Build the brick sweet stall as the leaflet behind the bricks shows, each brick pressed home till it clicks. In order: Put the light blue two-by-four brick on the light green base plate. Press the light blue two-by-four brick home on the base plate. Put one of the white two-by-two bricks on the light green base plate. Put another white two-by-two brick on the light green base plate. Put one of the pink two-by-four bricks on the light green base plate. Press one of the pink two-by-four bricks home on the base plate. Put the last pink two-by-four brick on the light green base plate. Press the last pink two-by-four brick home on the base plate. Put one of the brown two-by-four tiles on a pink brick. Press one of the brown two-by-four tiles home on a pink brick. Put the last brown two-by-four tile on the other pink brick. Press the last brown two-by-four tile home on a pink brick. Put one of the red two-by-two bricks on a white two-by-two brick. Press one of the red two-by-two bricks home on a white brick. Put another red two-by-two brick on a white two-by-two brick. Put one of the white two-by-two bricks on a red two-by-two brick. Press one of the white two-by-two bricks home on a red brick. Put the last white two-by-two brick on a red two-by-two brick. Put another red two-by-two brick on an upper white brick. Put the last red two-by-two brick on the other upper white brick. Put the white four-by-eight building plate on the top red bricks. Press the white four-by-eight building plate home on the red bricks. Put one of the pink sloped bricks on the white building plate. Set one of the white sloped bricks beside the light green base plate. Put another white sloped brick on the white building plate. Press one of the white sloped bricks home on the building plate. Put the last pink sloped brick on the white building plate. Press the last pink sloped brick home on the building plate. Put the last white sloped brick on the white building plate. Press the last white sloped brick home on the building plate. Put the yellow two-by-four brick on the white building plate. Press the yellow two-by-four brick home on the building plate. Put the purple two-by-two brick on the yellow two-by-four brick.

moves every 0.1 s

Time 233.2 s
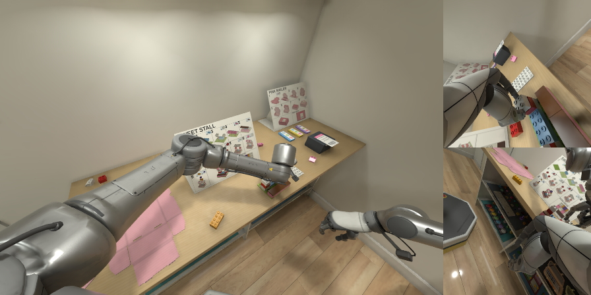C540 R601658310501600500411501545022t514524634i517577636m507547580r489543571e651556235 L569643378484596525417501444014t515471634i517430635m507451568r489453560e469577337 E509540

L500500499t502472490
Lt502472490
L500499501t502472490
Lt502472490
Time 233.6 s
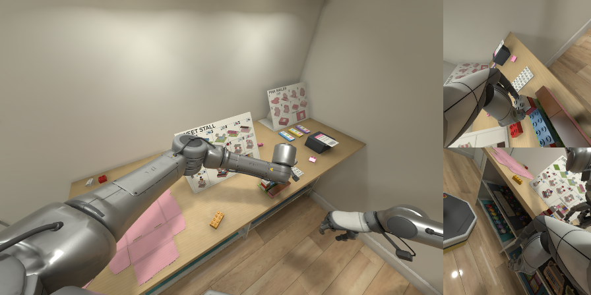C540 R601658310501600500411501545022t514524634i517577636m507547580r489543571e651556235 L570643378484596525417501444014t515471634i517430635m507451568r489453560e470577337 E509540

L498499501t502472490
L496499500t502472490
L496499498t502472490
L497499496t502472490
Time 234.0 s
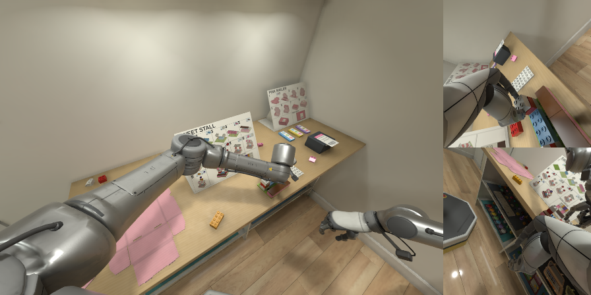C540 R601658310501600500411501545022t514524634i517577636m507547580r489543571e651556235 L569643378484596525417501444014t515471634i517430635m507451568r489453560e469577337 E509540

L500500496t502472490
L501500497t502472490
L501500499t502472490
L499500501t502472490
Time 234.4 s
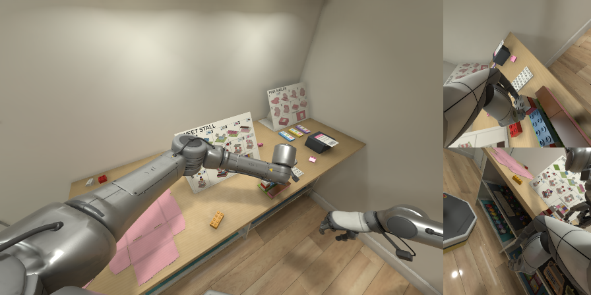C540 R601658310501600500411501545022t514524634i517577636m507547580r489543571e651556235 L570643378484596525417501444014t515471634i517430635m507451568r489453560e469578337 E509540

L498502501t502472490
L498505500t502472490
L498509499t502472490
L498512499t502472491
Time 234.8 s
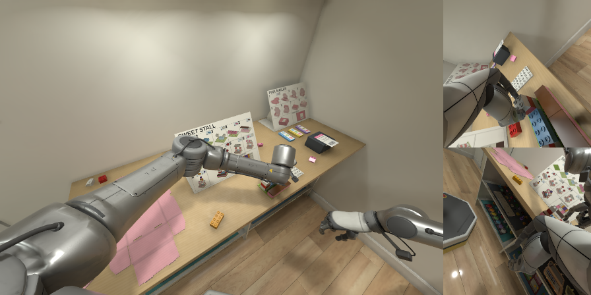C540 R601658310501600500411501545022t514524634i517577636m507547580r489543571e651557236 L570644378485596525417501444014t515471633i517430635m507451568r489453560e470578337 E509540

L498510499t502472491
Lt503472491
L497509501t503472491
Lt503472491
L498509499t503472491
